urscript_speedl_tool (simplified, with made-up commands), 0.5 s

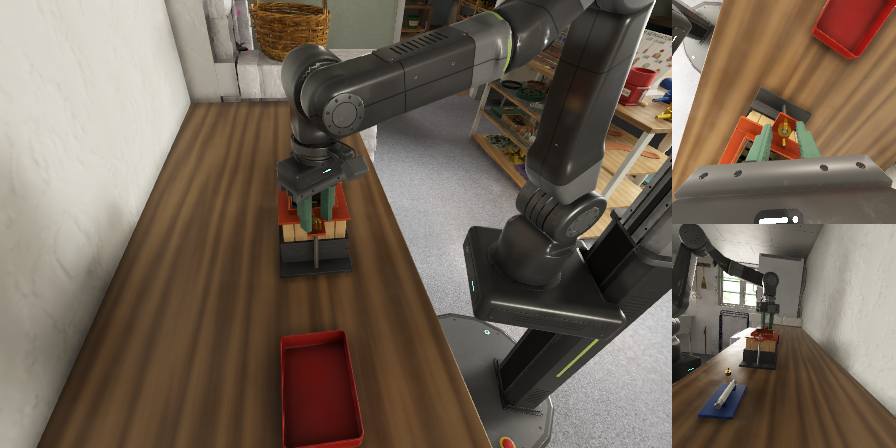R -21 369 427, 0 100 0, -73 0 -68, 34. Base. Camera 502, 2 67 75, 100 -3 0

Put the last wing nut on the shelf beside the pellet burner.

speedl(in_tool([0.000, 0.000, -0.001, 0.00, 0.00, 0.00]), a=5)
rq_move(255)
set_base([0.000, 0.000, 0.000])
